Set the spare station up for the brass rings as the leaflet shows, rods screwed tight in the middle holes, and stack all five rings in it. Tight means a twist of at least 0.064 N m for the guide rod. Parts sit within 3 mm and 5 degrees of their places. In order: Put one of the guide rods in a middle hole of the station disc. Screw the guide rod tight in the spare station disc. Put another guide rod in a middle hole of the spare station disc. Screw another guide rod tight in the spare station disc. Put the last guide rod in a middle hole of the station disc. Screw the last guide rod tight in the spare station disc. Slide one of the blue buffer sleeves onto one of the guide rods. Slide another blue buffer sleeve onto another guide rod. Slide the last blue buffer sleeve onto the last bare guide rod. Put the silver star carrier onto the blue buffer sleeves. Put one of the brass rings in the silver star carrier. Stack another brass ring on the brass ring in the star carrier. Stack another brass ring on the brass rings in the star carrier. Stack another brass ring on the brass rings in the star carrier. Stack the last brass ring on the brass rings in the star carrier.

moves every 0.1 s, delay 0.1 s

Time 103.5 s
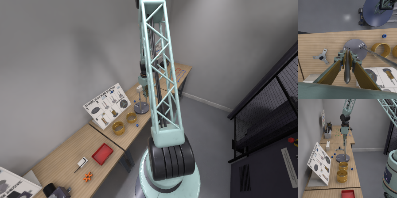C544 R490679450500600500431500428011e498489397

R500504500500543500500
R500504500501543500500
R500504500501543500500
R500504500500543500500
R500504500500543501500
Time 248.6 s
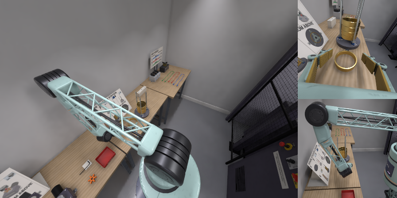C544 R450728400546550573585500447126e375575358

R504520508500500500506
R502520505
R501516503
R501512502
R501508501
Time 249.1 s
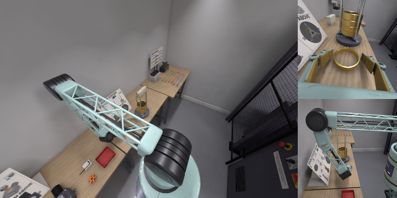C544 R451737403547549573584500446122e376585362

R500505500
hold
hold
R500500500500500500475
hold
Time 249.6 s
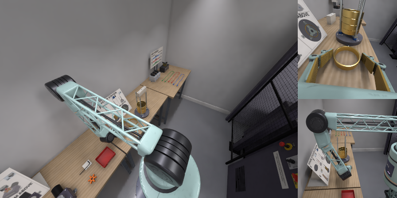C544 R451739403546550573584500446122e376587363

hold
hold
hold
hold
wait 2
R501488499500504500500
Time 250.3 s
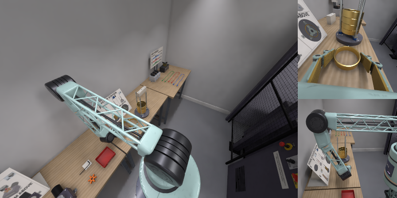C544 R451739403547550573584500446108e376587363

R503475498500509500500
R505459497499518500500
R507449496500526500500
R507447495500530500500
R507451495500531500500
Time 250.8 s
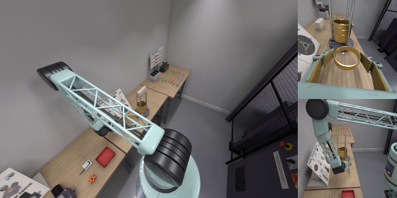C544 R454725402561550561571500429108e380568364

R508454496500532499500
R508453496500533499500
R509452496500534499500
R509452496501535499500
R509452497500537499500
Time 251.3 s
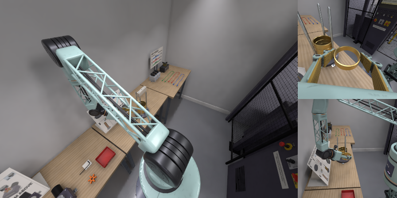C544 R458699399585551514517500401108e397541374

R509452498500538499500
R510453500499538499500
R510453502499538498500
R510455505499538498500
R510457508499538499500
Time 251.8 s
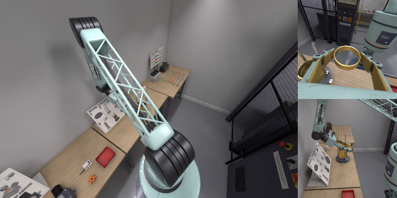C544 R462677398579551465459500409108e424525392

R510460514498537499500
R511463520498536499500
R511467527498536499500
R511469533498536499500
R512471537499536500500
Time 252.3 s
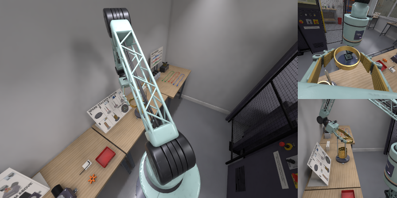C544 R467656408537551422410500457108e458518408

R513474538499537500500
R513477537499537500500
R513482535499537501500
R511489532499537501500
R510496529500538501500
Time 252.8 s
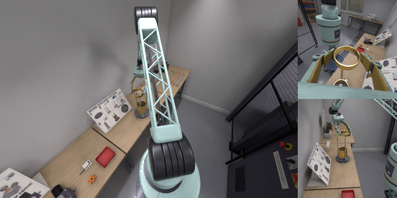C544 R473645427484550415402500519108e494517418

R509503527500538500500
R508509524500538500500
R508514522501537500500
R507519520501534500500
R506519516501528500500
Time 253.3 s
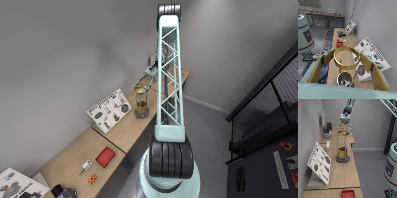C544 R476649439436549441433501574108e523515418

R504518511501519499500
R503515507501511499500
R502510504501505498500
R501506502
R500502500
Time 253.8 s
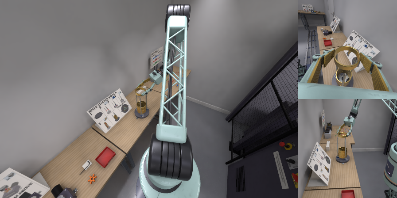C544 R478658443423550460454500589108e534515417

hold
hold
hold
R500506500
R500513499
R500518500
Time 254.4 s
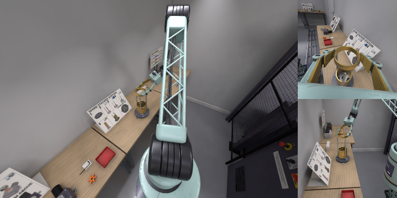C544 R478660443424550460453500588108e534515417

R501521500
R501526500
R500534500
R500544500
R500552500
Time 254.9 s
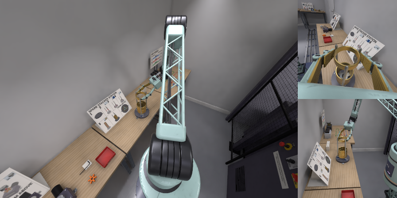C544 R478674443423550459453501588108e535526423

R500553500
R500548500
R500535500
R500524500
R501513500
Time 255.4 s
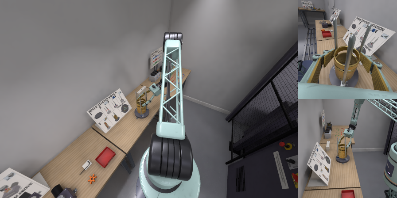C544 R478698443423549459453501588108e536547432

R500508499501500499514
R500503500500500499513
R500501500
hold
hold
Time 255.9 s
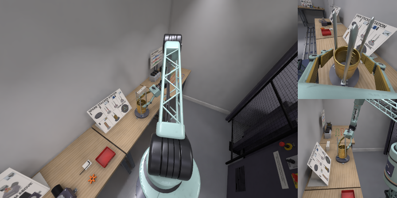C544 R478700443424550459453501588122e536549433

hold
R509496504
R518492510
R530486516
R536484519500500501500
R541482522
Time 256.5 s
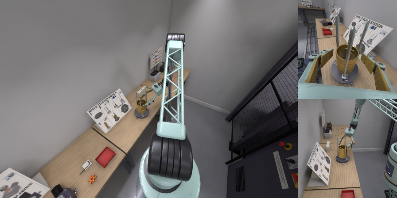C544 R487697448424550459453501588122e541548432

R543481523
R541481522
R538483520
R529487516
R520491511
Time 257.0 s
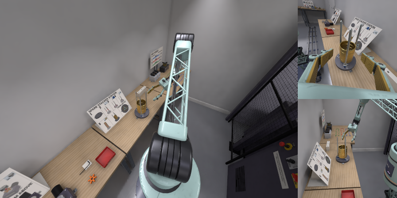C544 R507687459424550460453500588122e554547429

R510496505
hold
R500500500
hold
hold
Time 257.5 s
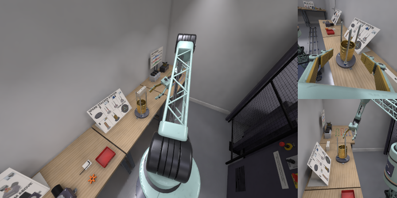C544 R511686461423550459453500588122e557548428

hold
hold
hold
hold
hold
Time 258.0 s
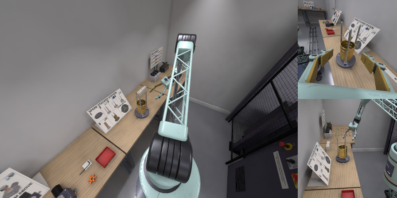C544 R511685461423550459453500588122e557548428

hold
hold
hold
hold
hold
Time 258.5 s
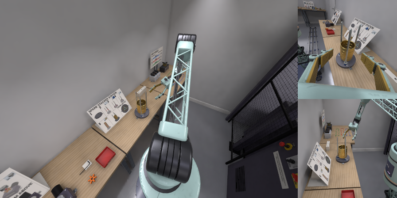C544 R511685461423550459453500588122e557548428

done
